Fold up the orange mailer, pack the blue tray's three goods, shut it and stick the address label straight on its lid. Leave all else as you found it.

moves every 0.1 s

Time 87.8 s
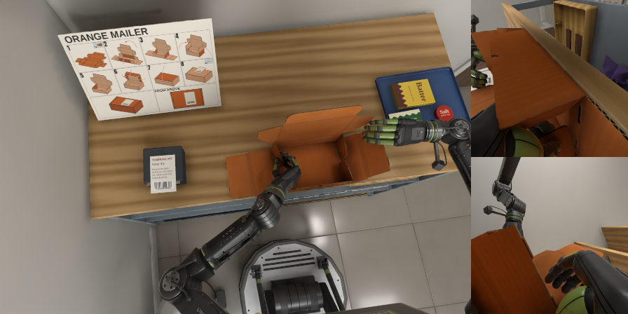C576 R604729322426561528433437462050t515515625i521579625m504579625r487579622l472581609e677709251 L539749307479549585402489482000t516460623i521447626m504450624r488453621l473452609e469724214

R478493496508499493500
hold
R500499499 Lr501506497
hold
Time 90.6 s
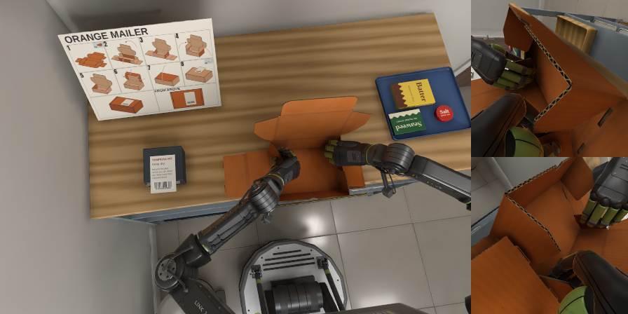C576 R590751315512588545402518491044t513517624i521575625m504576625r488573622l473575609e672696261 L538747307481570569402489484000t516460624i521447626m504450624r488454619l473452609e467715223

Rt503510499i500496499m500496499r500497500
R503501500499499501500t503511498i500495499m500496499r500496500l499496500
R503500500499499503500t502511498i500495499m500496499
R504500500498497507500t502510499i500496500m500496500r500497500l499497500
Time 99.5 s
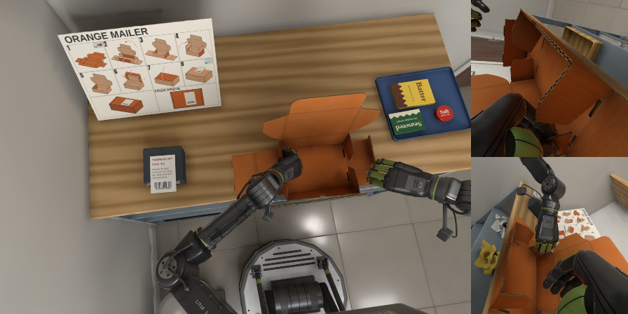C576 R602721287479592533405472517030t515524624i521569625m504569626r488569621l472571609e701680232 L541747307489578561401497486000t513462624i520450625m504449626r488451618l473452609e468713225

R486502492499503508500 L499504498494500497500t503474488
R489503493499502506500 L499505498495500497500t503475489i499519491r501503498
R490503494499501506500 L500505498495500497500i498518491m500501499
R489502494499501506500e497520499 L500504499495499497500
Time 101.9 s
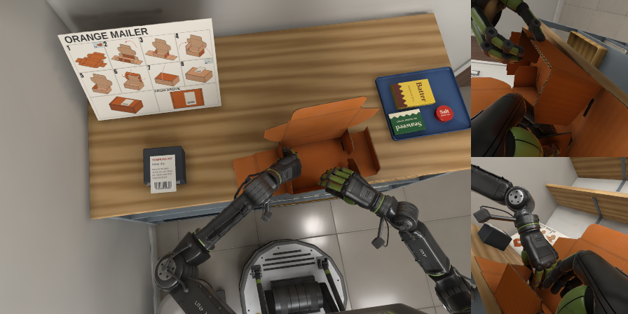C576 R572739285438572532440431540032t515523625i521569625m504570626r488570621l472571609e664745209 L541749306492578562401502486000t514461624i520449625m504448626r489449618l472451609e467715223

L500510497518500501500
L499509497518500501500t507478491i500519491m500502499
R500499497 L498509498517500502500
R501499488 L499509498511500502500
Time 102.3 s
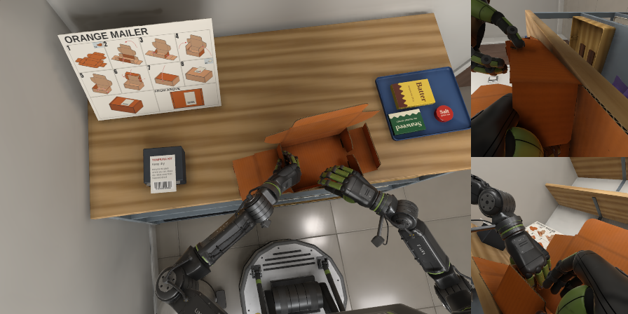C576 R572738286438572532440431539030t515525625i521569625m504570626r488570621l472571609e663745209 L542749306491559580401504487000t515461624i522449626m504448626r488449619l472452609e467722215

R505500481t500495500i500505500m500505500r500505500l500505500 Lt503473488i498515493m501507496r499498501l501500500
R516500487t500483500i500517500m500517500r500517500l500517500
R526499496t500472500i500527500m500527500r500528500l499523498e531483494
R531499500501497502500t501467497i500533497m500531498r500528499l498528491e539475499
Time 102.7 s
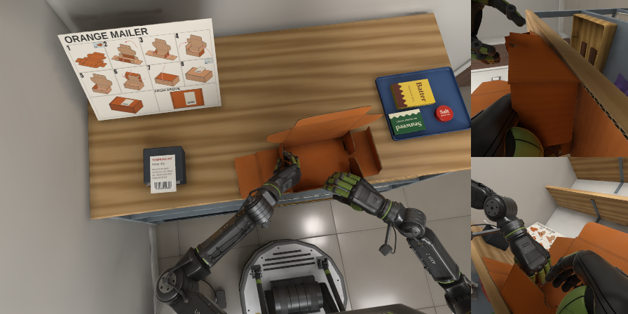C576 R578738281438572533440431539063t514508625i521587626m504587626r487587622l472589609e671741203 L542749306491558581401504487000t516462624i527450625m505449625r488447620l472452609e467722215

R532500501503495503500t501475496i500523496m500524497r500520498l500519491
R533500502504495504500r500513498
R532499502503495504500t500495498l501504497
R531499502503494504500r500504499l500503498
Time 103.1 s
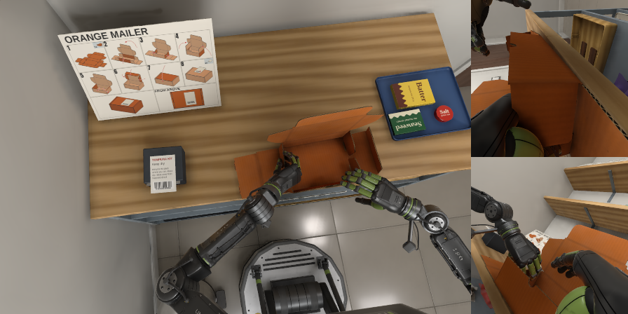C576 R593738282432567531441426532096t515484621i521609622m504610623r487610620l472606601e682733200 L542749306491559581401504487000t516462624i527450625m505449625r487447620l472452609e467722215

R531499502504494504500l500502499
R531499503504494504500
R531499504504494504500
R528499510504494504500e494505508
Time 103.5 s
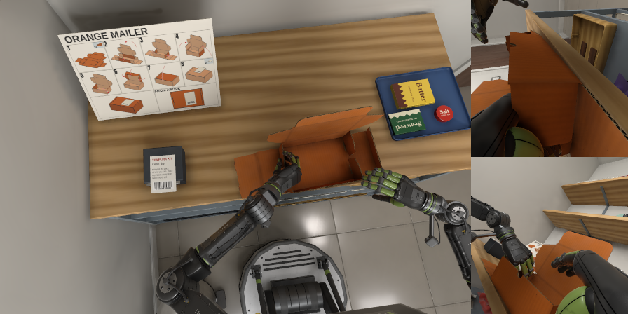C576 R607738283426561529444420522096t515484621i521610622m504610623r487611619l472608600e681734197 L542749306491559581401504487000t516462624i527450625m505449625r487446620l472452609e467722215

R524499517503495504500e494505518
R518499524503495504500e494504527
R512499528503494503500e492503535
R506500530503494503500
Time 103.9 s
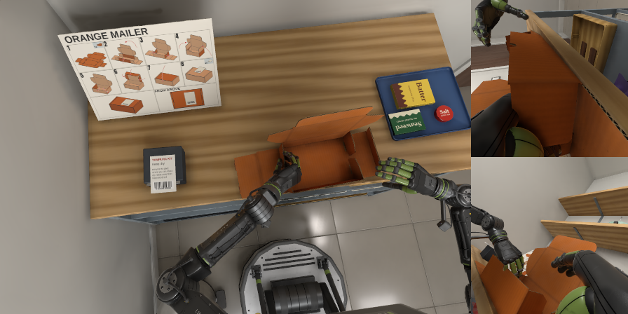C576 R615738293420554525447416513096t515484621i521610622m504610623r487611619l472608600e677736208 L542749306491559581401504487000t516462624i527450625m505449625r487446620l472452609e467722215

R502500531504495503500
R500501532504495503500
R498503532503495503500
R494506530502497502500
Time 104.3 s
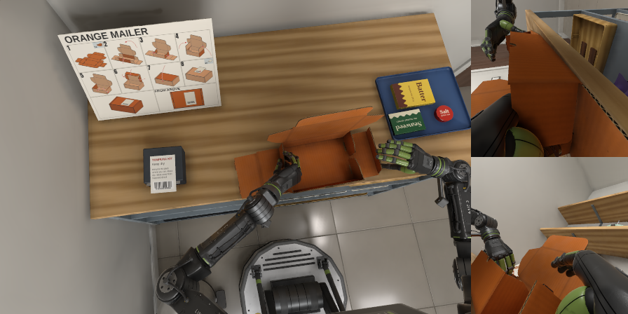C576 R615738307415548521451413505096t515484621i521610622m504610623r487611619l472608600e670736226 L542749306491559581401504487000t516462624i527450625m505449625r487446620l472452609e467722215

R491508525
R493505514 Li493512494
hold
hold
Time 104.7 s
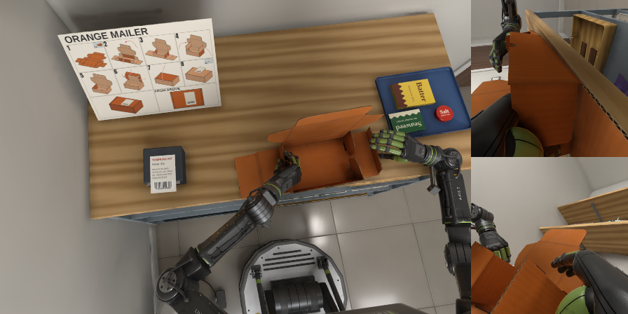C576 R612741314415548520452412504096t515484621i521610622m504610623r487611619l472608600e666734234 L542749306492559581401504487000t515461624i524449625m505448625r487446620l472452609e467722215

hold
R500499500 Li496515493
hold
R495500503500498500500
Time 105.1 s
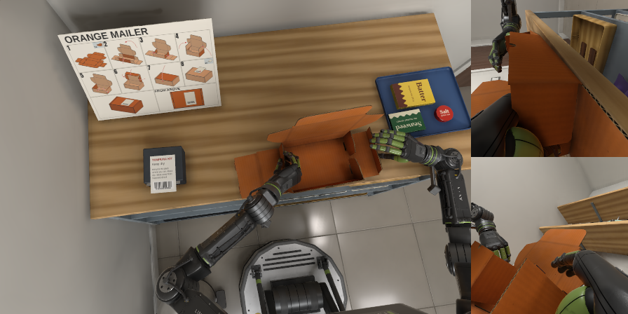C576 R613741314415548520452413504096t515484621i521610622m504610623r487611619l472608600e666734234 L542749306492559580401504487000t515461624i524449625m505448625r487446620l472452609e467722215

R486502510500493500500
R484499510502492500500t500503501i500498501m500499500r500497502l500497502
R489492501504493500500t500512503i500493502m500496501
R493489494506495499500t500524504i500488503m500493501r500494502l500495503
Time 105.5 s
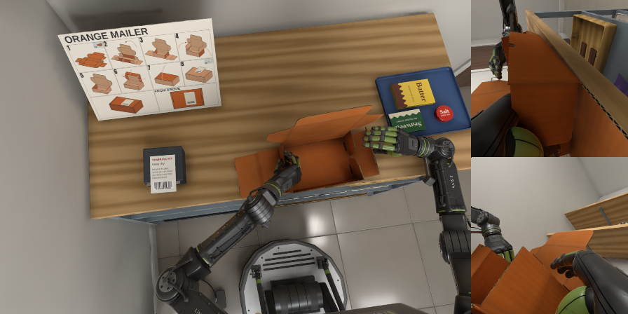C576 R607740316413547513452413495096t515491623i521605624m504608624r487608621l472606601e661731242 L542749306492559580401504487000t515461624i525449625m505448625r487446620l472452609e467722215

R492488492508495498500t501538503i500481504m500489502
R490490492509494496500t501531501m500492501 L498511498
R487492493509495493500t500487499i500502500m500497501r500495500l500496502
R484495493509496491500t500479499i500505499m500496500r500492500l500496503
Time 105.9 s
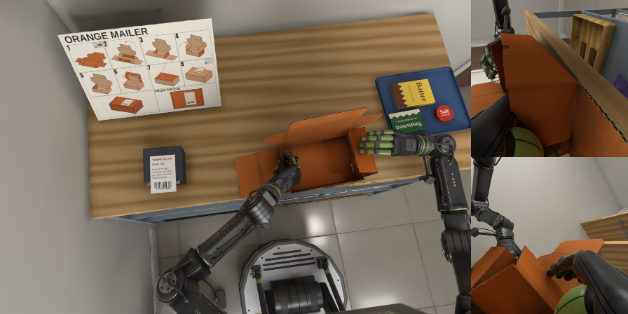C576 R603736313416552513446418479075t515507626i521594626m504599625r488602622l472601604e662730243 L542750306492558581401504487000t516461624i525449625m505449625r487446620l472452609e467722214

R484497493509496490500t500478497r500492500l500496502
R485499494510497488500t500493499i500498499m500495500
R485501494510498487500t500499500i500497499m500495500r500495500l500495502e501499500
R486503495510499488500t500503501i500497500m500495500r500495500l500495502
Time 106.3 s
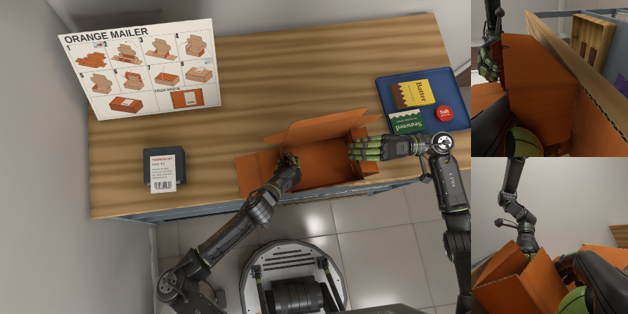C576 R597737311426565518433434465086t515492624i521593625m504593625r488594622l473592608e663729243 L542750306491558581401504487000t516461624i525449625m505449625r487446620l472452609e467722214

R489504496509500489500t500503501i500501500m500495500r500495500l500496501
R493503497506500492500t500504501i500498500m499500500r500494500l499498501
R496501498503500496500t501523503i500489501m500497500l499500500
Rt502542500i500478500m500492499
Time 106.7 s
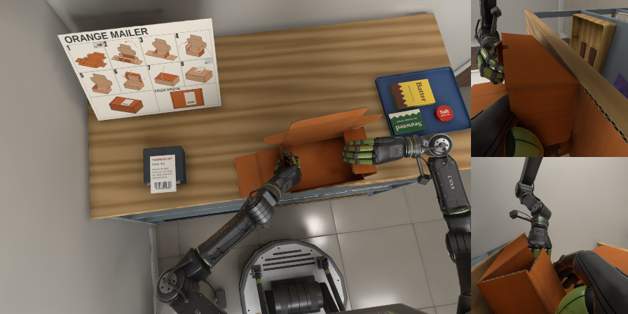C576 R595739310433570524427444461078t515496625i520589626m504589625r488587622l473587610e665729242 L542750306491558581401504487000t516461624i525449625m505449625r487446620l472452609e467722214

Rt503555494i500473498m501487498
Rm500491499
Rt502552491i500475497m500490499r500497500l500499499
hold
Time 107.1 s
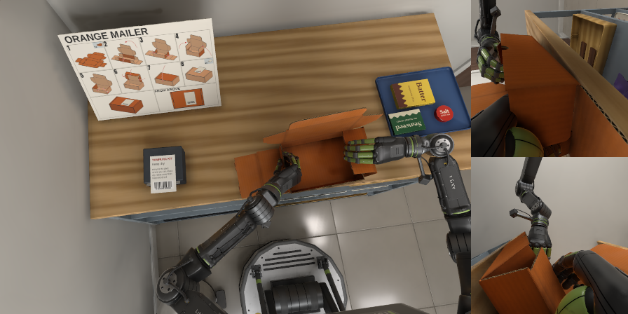C576 R595739311434571525426445462071t515499625i520586625m504584625r488585622l473584610e665729242 L542750306491558581401504487000t516461624i525449625m505449625r487446620l472452609e467722214

hold
Rt502550492i501478498m500492499
Rt501539496i501483499m500494499l499503499
R494497498499500502500t500515501i500493500m500498500l500501500
R492494498498502502500t500499500i500500501m500501500r500501500
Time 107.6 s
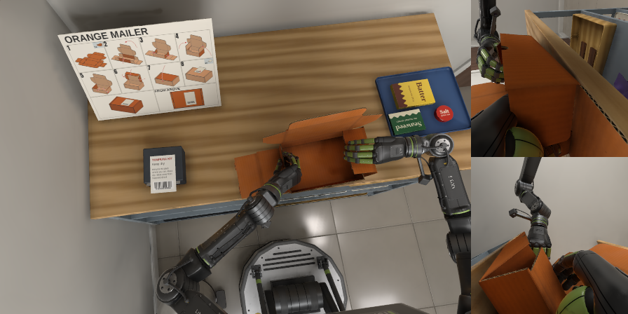C576 R595738311434571525426444463072t514498624i520585625m504584625r488584622l474582611e665729242 L542750306491558581401504487000t516461624i525449625m505449625r487446620l472452609e467722214

R495492499496499507500t501498500i500503500m500503500r500503500l500504499
R499492500493495512500t502499501i500504500m500504500r500505500l500504499
R501494501493494512500
R503495501495496511500t501505502
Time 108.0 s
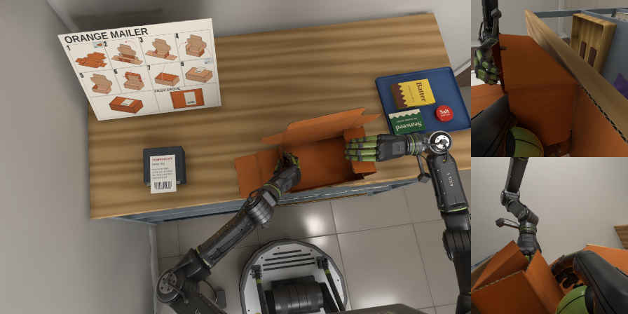C576 R594735311425564516435433465084t515489623i520589625m504588625r488589622l474586610e662729244 L542750306491558581401504487000t516461624i525449626m505449625r487446620l472452609e467722214

R503496501496496510500t501507502
R503497501495496510500t500506502i501495501m500498500r500498500l499503499
R504497501495495512500t501522504i501486500m500494499r500493500l499498499
R506499502495495514500t501541503i500478498m500489498
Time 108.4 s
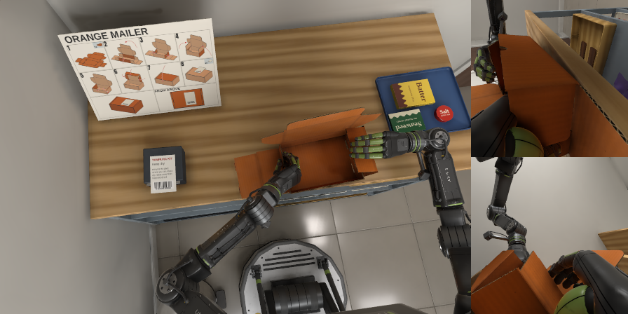C576 R596734311416553508448421467083t515489623i521587626m504586625r488586622l474587610e659729247 L542750306491558581401504487000t516461624i525449626m505449625r487446620l472452609e467722214

R504501502t502555500i500474497m500488498
R498503500500499502500t505552499
R494503498503501496500t505544494i499471494m500489498r500495500l499495500
R493504497504501494500m501488499
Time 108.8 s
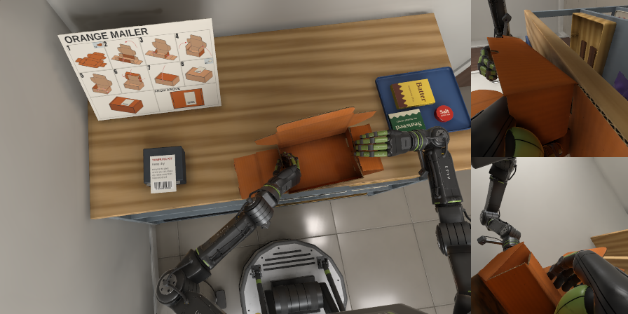C576 R599734312414550507450420468061t514506627i521584626m504579623r488581622l473583609e658728247 L541750306491557582401504487000t516462624i525449626m505451624r487446620l472452609e467723213

R492505497504502493500t504540494i500469494m501488499
R492505497504502491500i500471494
R491507497504503489500
R491508497504504487500
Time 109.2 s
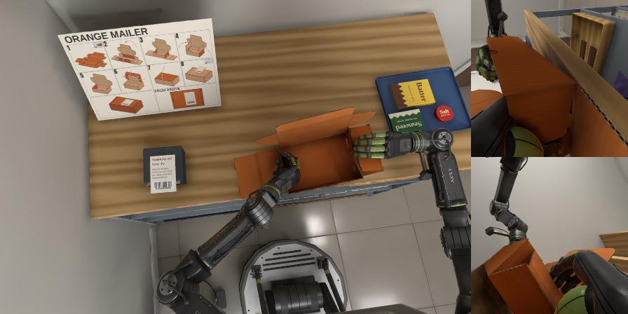C576 R598735312419557514442427464059t517507626i520581625m503581624r488578622l472580609e661729245 L541750306491557582401504487000t516462624i524449625m505451624r487446620l472452609e467723213

R491506497504504487500t500539494m501484498r500493499
R490505497504503489500i501474495m500488497r501492499
R490507497504504489500
R490508498504505489500t501537493i502475496m500493497r501493499e504503494
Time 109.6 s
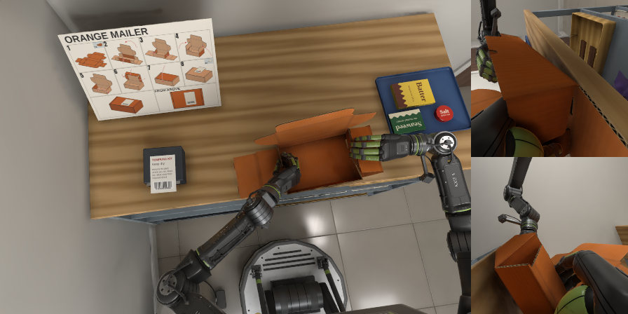C576 R597736312429567523430438464052t518513626i519582624m504576624r487581622l472580609e665728243 L541750306491556582401503487000t516462625i524449625m505451624r487446620l472452609e467723213

R489509498504505489500t500534494i502475497m500493498
R489509499504505489500t499526497i502478498m500493499r500494499
R489509499503503491500t498515500i502482500m500495500r500496499
Rt497505501i502486500m500497500r500497500
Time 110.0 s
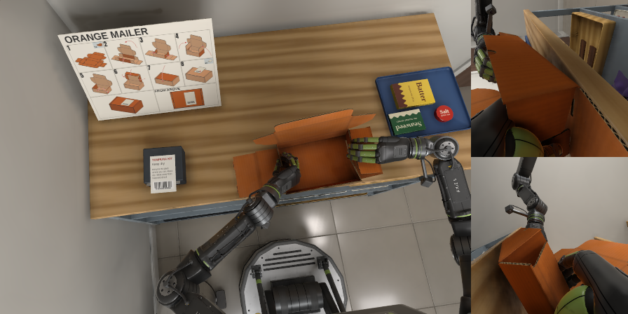C576 R597737311436571529424446465053t519514625i519585624m504579625r488582621l472580609e667729241 L541750306491556582401503487000t516463625i524449625m505452623r487446620l472452609e467723213

Rt497496501i502490501m500499500r500498500
R491508500501501495500t498501501i502489501
Rt499521500i501483499m500496499r500496500
R492504499t501543496i501474497m500491498r500494500
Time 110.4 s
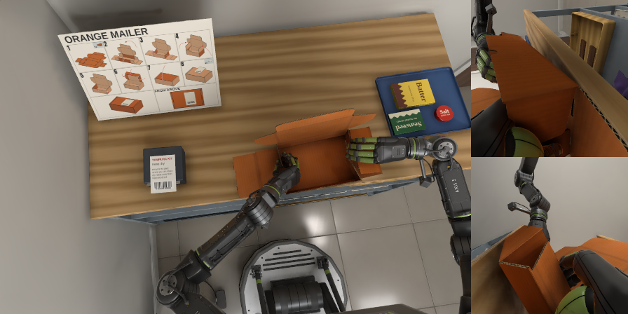C576 R597738312438572530422448465063t517503625i519583624m504577624r488582621l472580609e667729241 L541750306491556582401503487000t516463625i524449625m505452623r487446620l472452609e467723213

R493504499500500498500t500537498i501479498m500493499r500495500 Lt503468484i495516492m500504497
R498503499497500502500t499508501i501493501m500499500r500498500 Lt505457474i494523488m500507495r501502499
R503501499495501507500t499496500i500495501m500496500r500494500l500494500 Lt506456473i495524487l501501500
R506499501494502508500t500494500i500496501m500498500r500496500l500496500 Lm501508495
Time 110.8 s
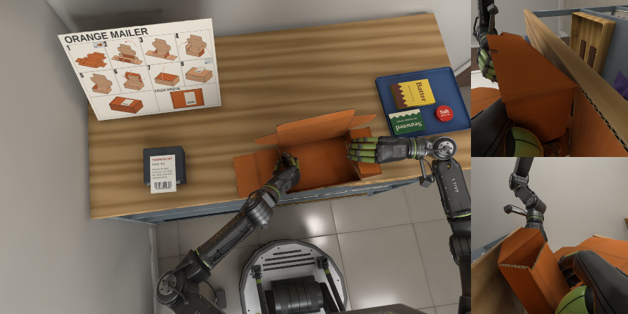C576 R597738311434570527425442468058t517508625i519585625m504575625r488580622l472578609e667729240 L541750306491557582401504487000t515460624i522448626m503450623r488448619l473452609e467723213

R509498502494503508500t500495500i500497500m500501500r500500499l500501500 Li497526486
R511498503494503507500t500496501i499500500m500505500r500503499l500505500 L500508500501500503500m501510495
R512498504494504507500t500497501m500504500r500504500l500505500 L501508500501500506500
R513498504494505507500t499487498i500517500m500524500r500517500l500519497 L501508500502500507500
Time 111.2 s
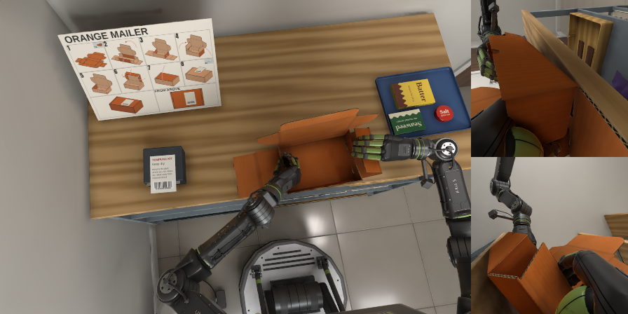C576 R600738312427564523432431477071t517498625i519587625m504579625r488584621l472580609e666731239 L542750306489557582401500487000t515460624i521448626m505450624r488448619l473453609e468723214

R513498504495506507500t499483495i501519499m500524500r500524499l500524493 L500508500502500507500
R512499503495506507500t498484494i502514498r500521498l501515495 L500507500501500507500
R511499503494506507500t499502501i502498501m500501500r500501500l500502499 L500507500502500507500
R511499503494507506500t499504501i501496502m500499500r500493501l500498501 L499507500503500507500
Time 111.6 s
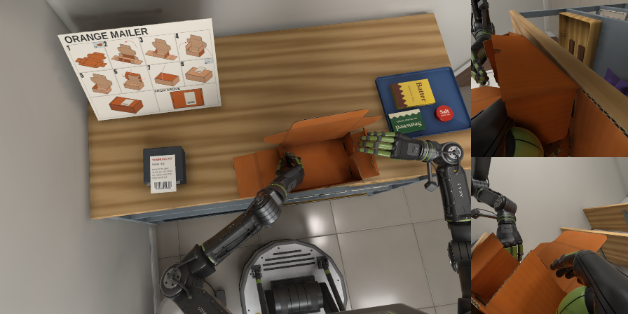C576 R606737314423558525438422489096t515482621i521605624m504601625r488606621l473600604e667732235 L543750306484556581401491486000t516460624i521447626m505450624r488448619l473453609e470723217

R512499502495507506500t500520504i500489503m500496500 L498507500503501507500
R513499501496507506500t501539505i499478502m500488500r500497500
R513498502496508506500t501546503i499473501m500485500r500492500l500495502 L497507500
R513499501496509507500t500492498i500506498m500498500r500497500l500499500
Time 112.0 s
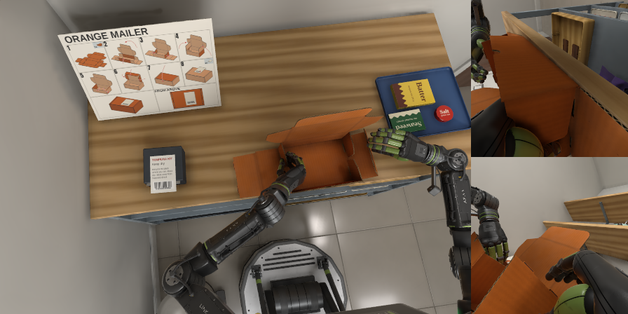C576 R612737315421553530445416502049t516521628i520581628m504589625r488597622l473597606e669734231 L543750306481555581402486487000t516460624i521447626m505450624r488448619l473453609e471723219

R514501500497509507500t499479497i501511498m500502500r500495500l500499501
R514502499497509507500t499497498i501497499m500493501r500486501l500491503
R513503499497510507500t500500499i500504499m500499500r500496500l500491503e495510483 Lt506460475m500511493
R512508498498512508500t501510500i500496500m500494499r500497500l500494502
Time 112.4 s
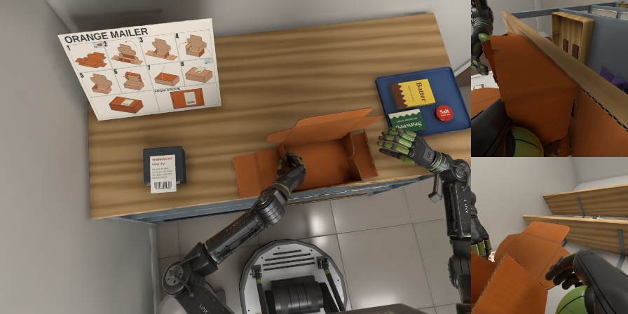C576 R618737316420546539456411514060t515511626i521585626m504586626r488586622l472589609e668738223 L543750306481555581402486487000t516460624i521448626m506450624r488448619l473453609e471723219

R510514496499513509500t500496499i500500499r500497499l500496500
R504515494501511509500i500493499m500496500r500496500
R498514494502507508500t500498499i500497500r500497500l500498500 Lm497512492
R496509497502503505500t500502499i500498500
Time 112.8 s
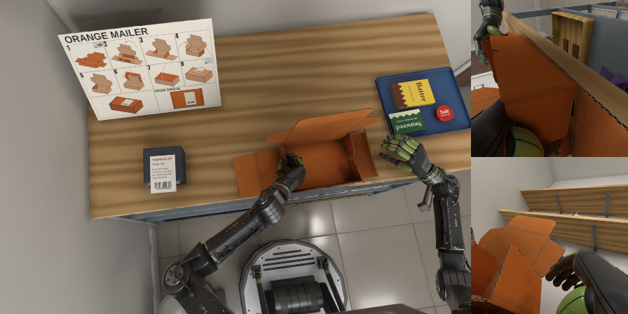C576 R621743314422535552471406519060t515508625i521583625m504583625r488584622l473585609e662744215 L543750306481555581402486487000t516460624i521448626m507450624r488448619l473453609e471723218

hold
Rt500507500i500495500m500497500 Lm501510494
Rt500501500i500500499m500499500
R498499499t500501500i500500499r500499500l500499500
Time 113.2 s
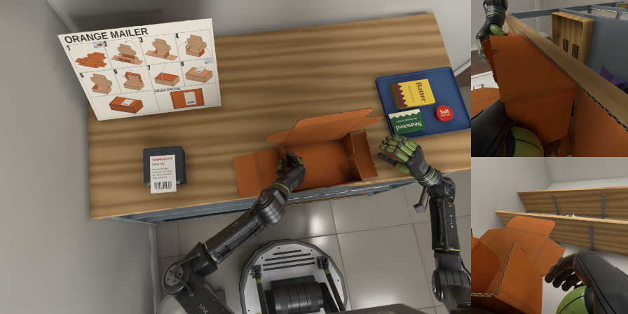C576 R620744314422533553472406519052t515514624i521580625m504581625r488583622l473585609e660745214 L543750306481555581402486487000t516460623i521447626m506450624r488448619l473453609e471723219

R488501498t500498500i500502500 Lm499512493
R477504497t500501500i500499501m500499500r500498500l500498500
R479501498500498498500t500505500i500497501m500498500
R487495500499496494500t500501500i500499500m500499500
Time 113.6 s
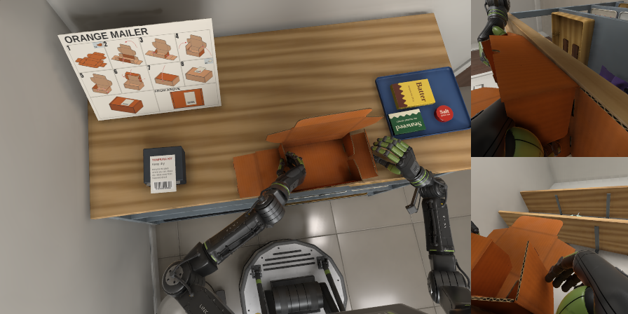C576 R613745313421534551471406518051t515514624i521580626m504581625r488581622l473583609e658746214 L543750306481555581402486487000t516460623i521448626m506450624r488448619l473453609e471723219

R492492501498496492500
R492493501497495491500t500499500i500499500r500497500l500497500
R490491500499492490500t501509499i500495499m500497499
R487489499502490489500t501521497i500489499m500494499r500494500l500494500
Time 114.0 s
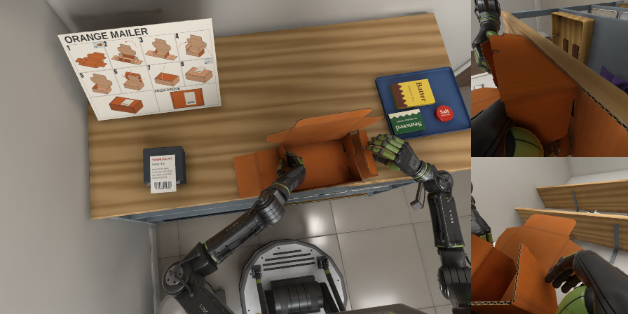C576 R610743314423546544457411517048t515516624i521578625m504580625r488579622l473580609e665742218 L543750306481555581402486487000t516460623i521447626m506450624r488448619l473453609e471723218

R488492499503490489500t503533491i500483497m500491498e508491516
R490494499503492491500t503529490i500485497m500492498
R491495498503493492500t501513496i500492498m500495499r500497500l500498500
R492495498503494492500t499497503i500496500m500495501r500491500l500492500
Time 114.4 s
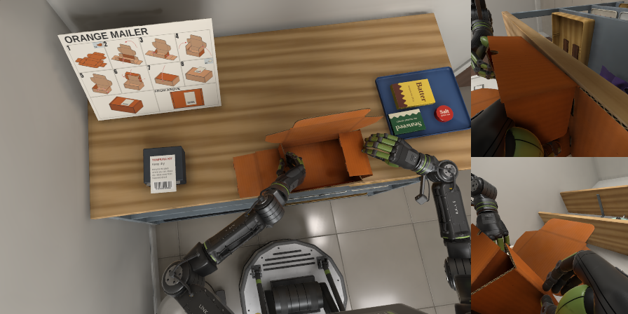C576 R606740313425555536443418507009t517544618i521564623m504570623r488574622l473576609e668738225 L543750306482555581402486487000t516460623i521447626m506450624r488448619l473453609e470723218

R494497498502496495500t498487505i500500501m500498501r500491500l500491500
Rt499490504m500499501r500492500l500492500
Ri500502501m500499501r500495500l500495500
Rt501498501
